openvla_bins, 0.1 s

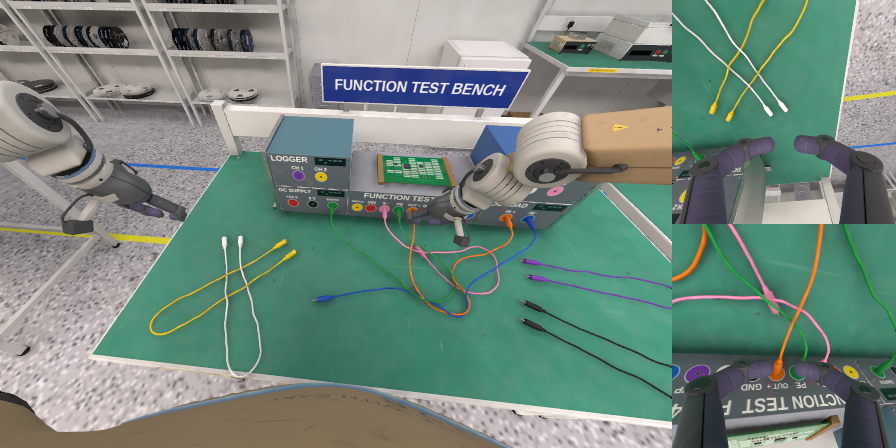R 222 -3 584, -18 29 94, -98 -4 -17, 20, tips 0 -19 129, 0 18 131. L -335 -14 457, 6 40 92, -98 -15 13, 19, tips 0 18 130, 0 -17 130. Base. Camera 1384, 0 -64 -77

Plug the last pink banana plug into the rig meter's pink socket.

132 142 123 132 131 119 39 128 128 128 128 128 128 128 128 128 128 128 128 38 128 128 128 128 128 128 128 128 128
